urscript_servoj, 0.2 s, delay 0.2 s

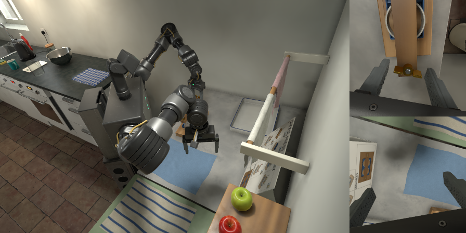R joints 159 46 -126 130 -77 45 84, 360 -331 331, 0 0 -100, -98 18 0, 110. L joints 127 34 -125 123 -63 19 -146, 448 249 169, 0 0 -100, -63 78 0, 58. Torso joints 669. Base. Camera 282 -887 1026, -1 75 -66, 98 -12 -14
servoj([2.7768, 0.8081, -2.2043, 2.2680, -1.3429, 0.7849, 1.4721]) # right
rq_move(0) # right
servoj([2.2232, 0.5853, -2.1787, 2.1553, -1.1014, 0.3333, -2.5456]) # left
rq_move(120) # left
set_torso([0.669])
set_base([0.000, 0.000, 0.0000])

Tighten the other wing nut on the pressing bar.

servoj([2.2134, 0.5921, -2.1599, 2.1524, -1.1184, 0.3340, -2.2612]) # left
set_base([0.000, 0.000, 0.0001])
